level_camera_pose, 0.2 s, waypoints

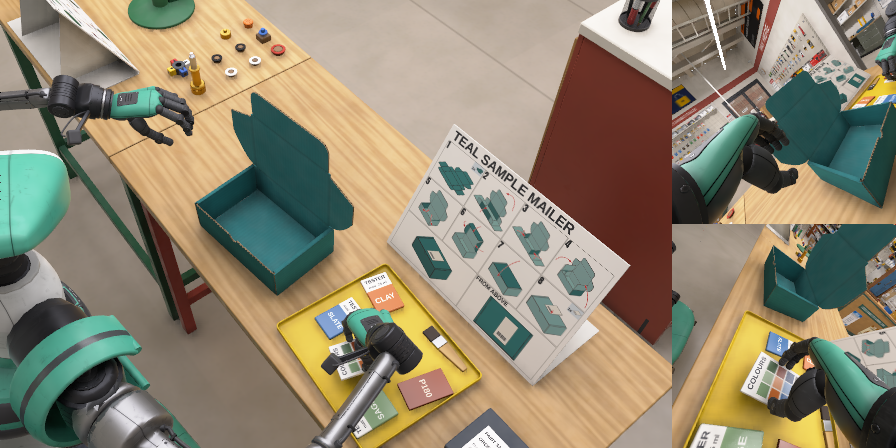R 47 1169 616, -1 100 2, -32 -2 95, 52, tips 15 13 124, 24 79 125, 7 81 125, -11 43 57, -22 42 51. L -315 1013 1015, 57 82 5, -82 57 -6, 37, tips 15 -21 124, 21 -73 125, 4 -73 125, -12 -73 121, -27 -75 109. Base. Camera 2048, 0 79 61, 100 0 0
R512792404499600502468498595052t500500500i500500500m500500500r500500500l500500500 L421753504557582505418557494037t500500500i500500500m500500500r500500500l500500500 B500500500

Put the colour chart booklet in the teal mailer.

R511790405498600501467498594037t501509499i500497500m500495499r501500500 L421753504556583505418556494037i501499500m500499501
